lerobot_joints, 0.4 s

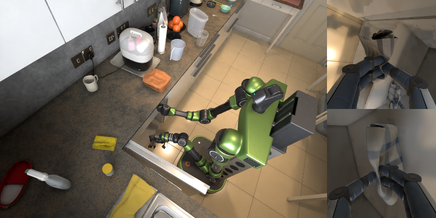R joints -26 22 75 109 26 70, 767 8 628, 75 1 -66, -66 -1 -75, 2, tips 0 -16 144, 12 2 145, -12 3 146. L joints -6 -21 143 149 51 27, 473 260 694, 56 19 -81, 76 26 59, 0, tips 0 9 144, 12 -3 147, -12 -3 146. Torso joints 306. Base. Camera 251 693 1903, 23 -49 -84, -84 -54 9
{"right_j1.pos": -25.5, "right_j2.pos": 22.4, "right_j3.pos": 75.3, "right_j4.pos": 108.8, "right_j5.pos": 26.2, "right_j6.pos": 70.1, "right_grip.pos": 2, "right_thumb_x.pos": 0.0, "right_thumb_y.pos": -16.4, "right_thumb_z.pos": 144.0, "right_index_x.pos": 11.5, "right_index_y.pos": 2.1, "right_index_z.pos": 145.2, "right_middle_x.pos": -11.5, "right_middle_y.pos": 3.1, "right_middle_z.pos": 145.8, "left_j1.pos": -5.8, "left_j2.pos": -20.6, "left_j3.pos": 142.7, "left_j4.pos": 149.3, "left_j5.pos": 51.3, "left_j6.pos": 26.6, "left_grip.pos": 0, "left_thumb_x.pos": 0.0, "left_thumb_y.pos": 8.5, "left_thumb_z.pos": 143.9, "left_index_x.pos": 11.5, "left_index_y.pos": -3.2, "left_index_z.pos": 146.6, "left_middle_x.pos": -11.5, "left_middle_y.pos": -3.3, "left_middle_z.pos": 145.9, "t1.pos": 305.7, "forward.pos": 0.0, "left.pos": 0.0, "turn_left.pos": 0.0}

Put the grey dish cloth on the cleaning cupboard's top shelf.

{"right_j1.pos": -26.3, "right_j2.pos": 20.0, "right_j3.pos": 78.4, "right_j4.pos": 121.7, "right_j5.pos": 30.1, "right_j6.pos": 58.3, "right_grip.pos": 0, "right_thumb_x.pos": 0.0, "right_thumb_y.pos": 10.6, "right_thumb_z.pos": 130.0, "right_index_x.pos": 11.5, "right_index_y.pos": -17.7, "right_index_z.pos": 133.3, "right_middle_x.pos": -11.5, "right_middle_y.pos": -17.7, "right_middle_z.pos": 133.9, "left_j1.pos": -5.8, "left_j2.pos": -20.6, "left_j3.pos": 142.7, "left_j4.pos": 149.3, "left_j5.pos": 51.3, "left_j6.pos": 26.6, "left_grip.pos": 0, "left_thumb_x.pos": 0.0, "left_thumb_y.pos": -16.8, "left_thumb_z.pos": 129.1, "left_index_x.pos": 11.5, "left_index_y.pos": 19.5, "left_index_z.pos": 133.1, "left_middle_x.pos": -11.5, "left_middle_y.pos": 17.4, "left_middle_z.pos": 133.8, "t1.pos": 305.7, "forward.pos": -0.1, "left.pos": 0.0, "turn_left.pos": 0.0}
